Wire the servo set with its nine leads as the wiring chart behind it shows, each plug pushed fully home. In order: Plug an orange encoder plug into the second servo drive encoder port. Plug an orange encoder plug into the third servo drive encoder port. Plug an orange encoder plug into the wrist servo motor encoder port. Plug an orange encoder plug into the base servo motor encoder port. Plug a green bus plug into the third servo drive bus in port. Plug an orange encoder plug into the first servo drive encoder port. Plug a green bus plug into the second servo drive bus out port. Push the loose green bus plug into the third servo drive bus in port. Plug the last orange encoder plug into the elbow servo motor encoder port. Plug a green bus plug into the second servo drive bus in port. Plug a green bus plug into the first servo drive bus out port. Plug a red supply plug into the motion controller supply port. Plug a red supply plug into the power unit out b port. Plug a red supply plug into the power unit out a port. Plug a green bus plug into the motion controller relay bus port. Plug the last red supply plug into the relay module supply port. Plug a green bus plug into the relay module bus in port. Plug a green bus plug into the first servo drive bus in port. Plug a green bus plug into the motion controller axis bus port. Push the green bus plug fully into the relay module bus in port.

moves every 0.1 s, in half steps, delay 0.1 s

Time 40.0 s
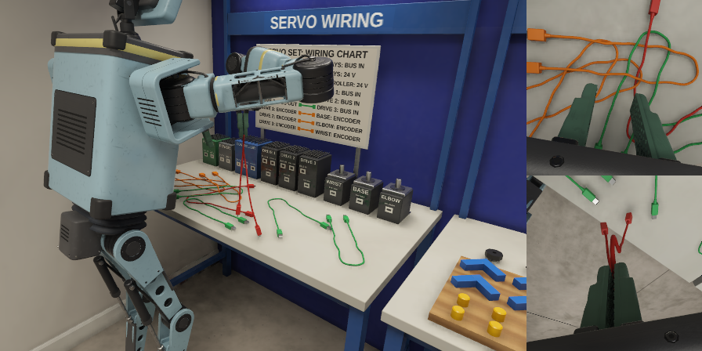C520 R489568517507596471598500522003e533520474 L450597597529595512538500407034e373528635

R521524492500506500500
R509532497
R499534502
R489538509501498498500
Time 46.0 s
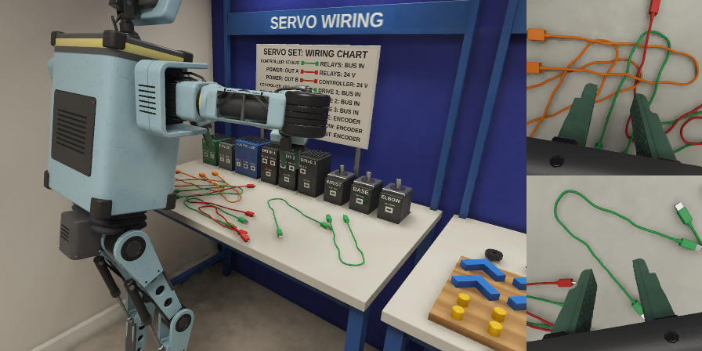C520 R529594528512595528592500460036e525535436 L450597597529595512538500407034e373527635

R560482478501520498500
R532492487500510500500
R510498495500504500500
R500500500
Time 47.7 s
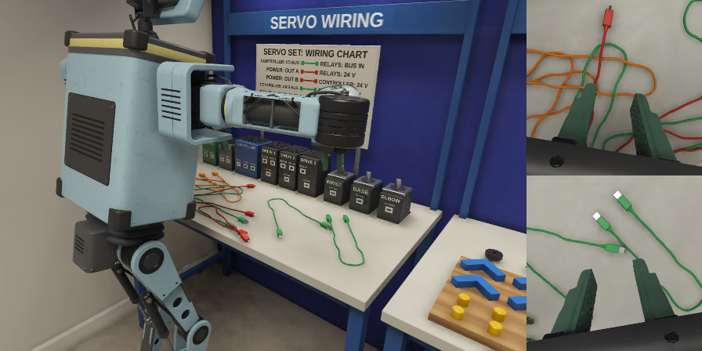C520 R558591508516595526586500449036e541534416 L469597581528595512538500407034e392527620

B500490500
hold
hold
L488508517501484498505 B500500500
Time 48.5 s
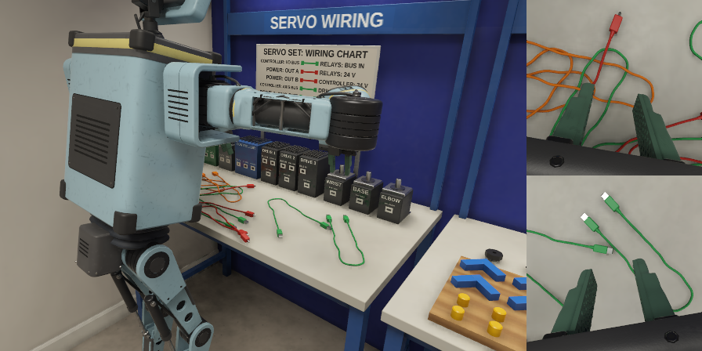C520 R562591505516595526586500449036e545534413 L468600584527594519557500418039e392530618

L457530562506436496500e475518505
L459530560508438496500e478520503
L457530560508438496500e480522502
L455530561507436498500e483522501
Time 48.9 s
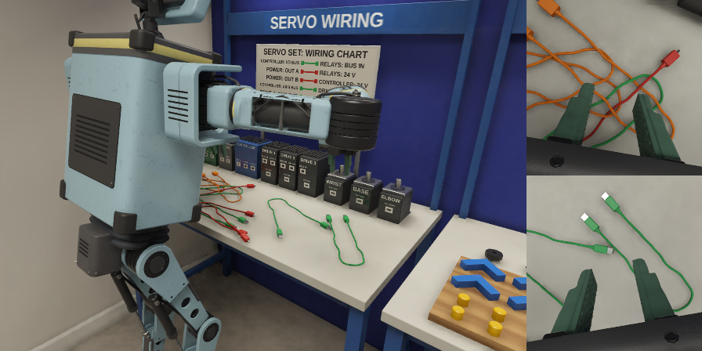C520 R562591505516595526586500449036e545534413 L459607598518593533588500453039e386535619

L455530559509436499500e487524500
L455528559509438499500e490522499
L454530556508438501500e490522499
L452530558508436502500e492522498
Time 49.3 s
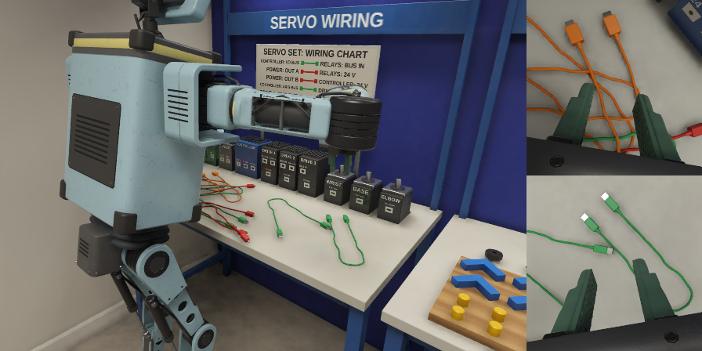C520 R562591505516595526586500449036e545534413 L449613611501590543600499500039e382540619

L454532556508438502500e494520498
L457546549508446502500e499526497
L463556543506456502500
L477560530504474501500
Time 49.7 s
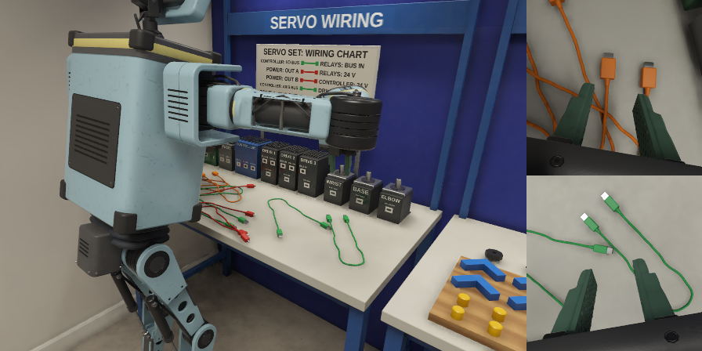C520 R562591505516595526586500449036e545534413 L439621623479588543590500544039e381545618

L491554514
L497532503
hold
L500500500
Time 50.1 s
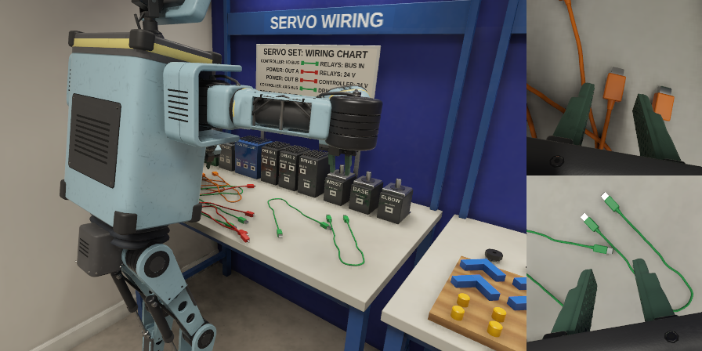C520 R562591505516595526586500449036e545534413 L436632627473587542584500555039e382551617

hold
L499504502
L498518506500502500500
L494532511
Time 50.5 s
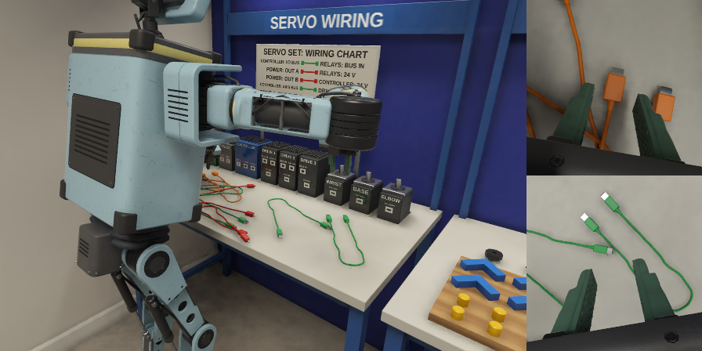C520 R562591505516595526586500449036e545534413 L436633628474587542584499554039e382551617

L494536511
L495532509500502500500e505508497
L498520506
L499508502
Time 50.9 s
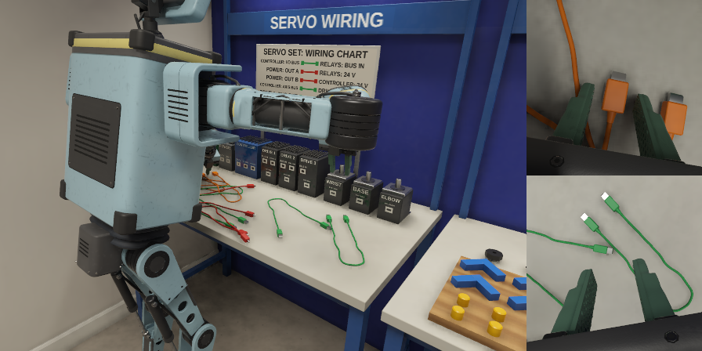C520 R562591505516595526586500449036e545534413 L435640630474587542585500553039e382554616

hold
hold
L500500500500500500461
hold
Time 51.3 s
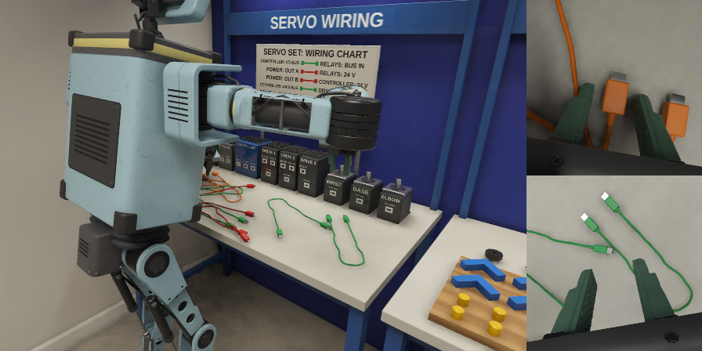C520 R562591505516595526586500449036e545534413 L435641630474587542585499553038e382554616

hold
hold
L501498498
L501480498
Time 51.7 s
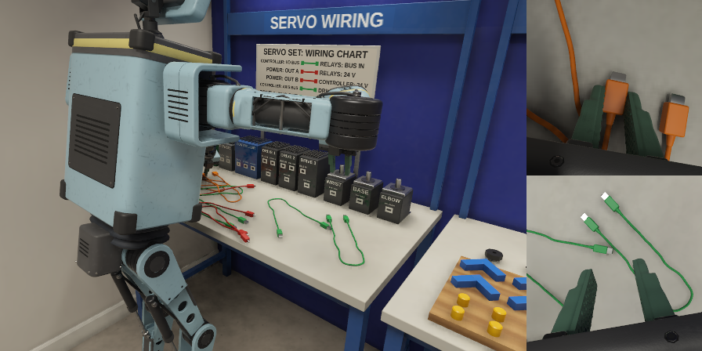C520 R562591505516595526586500449036e545534413 L435641630474587542585500553020e382554616

L503460499
L504446495
L504446493
L504466495
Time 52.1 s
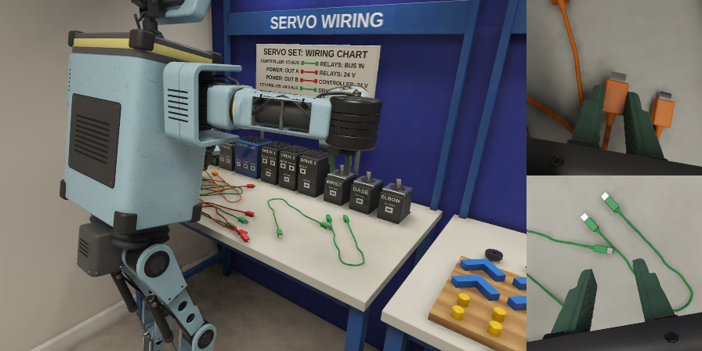C520 R562591505516595526586500449036e545534413 L435632629474587542585499553020e381551617

hold
hold
hold
hold
L515480486500508500500
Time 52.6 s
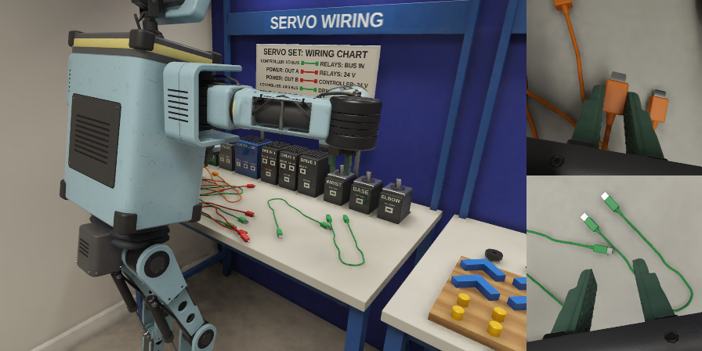C520 R562591505516595526586500449036e545534413 L435629629474587542585500553020e380549618

L531460468500516500500e520478502
L548442450502524501500e535470503
L558432439501528503500e544470500
L563428436501530503500e549468497
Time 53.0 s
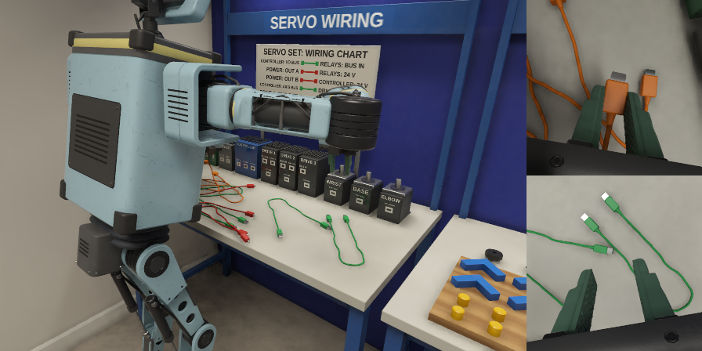C520 R562591505516595526586500449036e545534413 L442621622479586546590499543020e384545618

L565424435502532501500e552464494
L564428435502534501500e556464491
L570432435502536501500e559464486
L583452434502538501500e570474479
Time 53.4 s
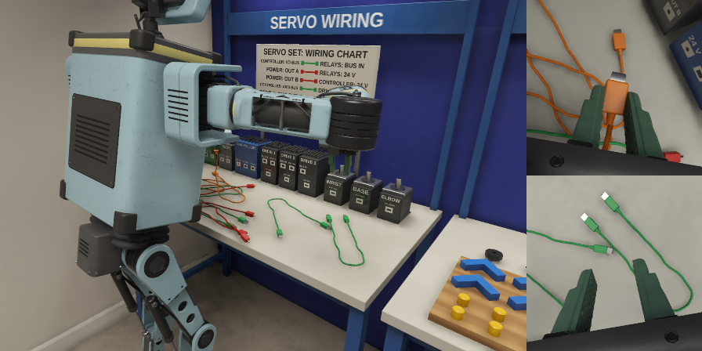C520 R562591505516595526586500449036e545534413 L456605608490586551598499519020e396538617

L595474436502542501500e578484473
L600506445503544499500e578502469
L604532452503544499500e571516464
L604548458503544499500e566524461
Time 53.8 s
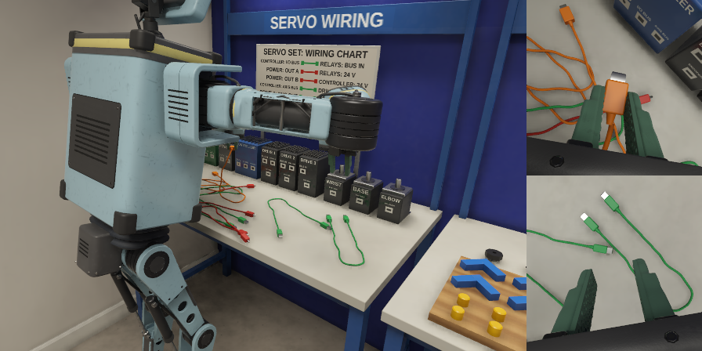C520 R562591505516595526586500449036e545534413 L475599594506585553599500488020e412534611

L604554460503542497500e562530459
L603560462501542496500e555534459
L602558464501542498500e550534457
L595558474501538498500e543536457
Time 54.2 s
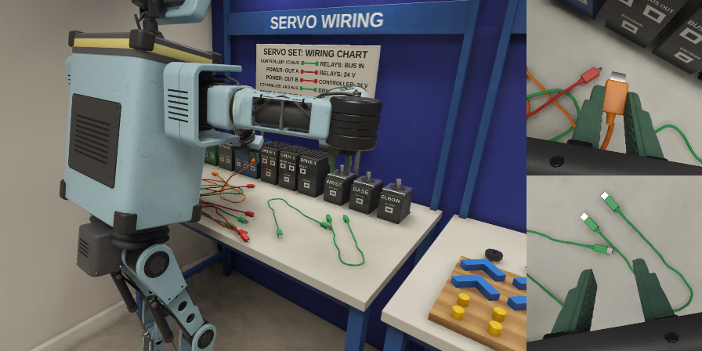C520 R562591505516595526586500449036e545534413 L498610585523583550591500458020e427540602

L583560485501530496500e536538461
L565560507501520496500e526538466
L549554524501510498500
L536546533
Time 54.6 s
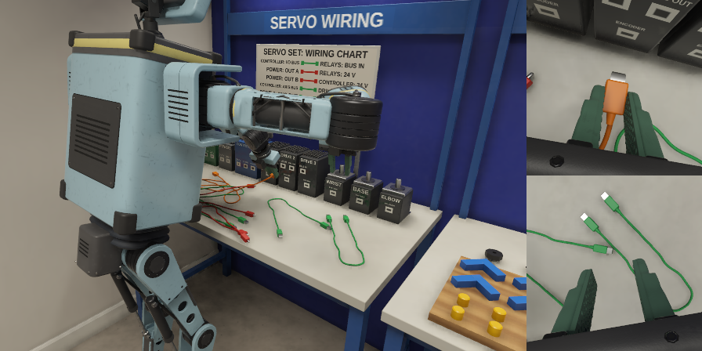C520 R562591505516595526586500449036e545534413 L517623581535583544579500438020e435548593

L524540529
L511524518
L501508509
hold
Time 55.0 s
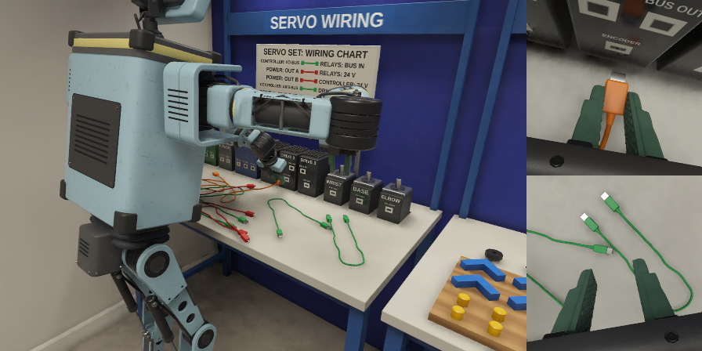C520 R562591505516595526586500449036e545534413 L522631587536582544578500437020e437554589

hold
L500500500500500500500
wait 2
L503504511500502500500
L507506523
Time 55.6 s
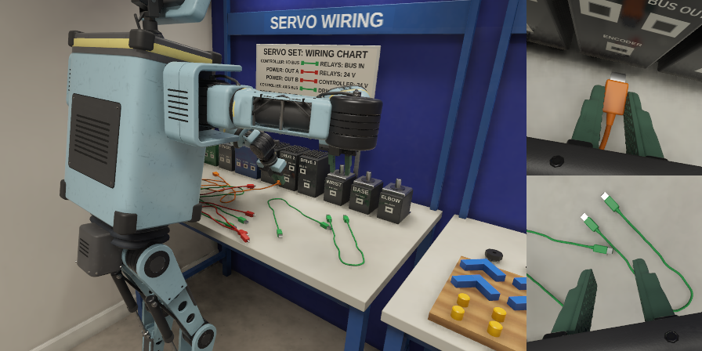C520 R562591505516595526586500449036e545534413 L522631587536582544578500437020e437554589

L509504524499502497500
L511500516
L513500513
L511500510
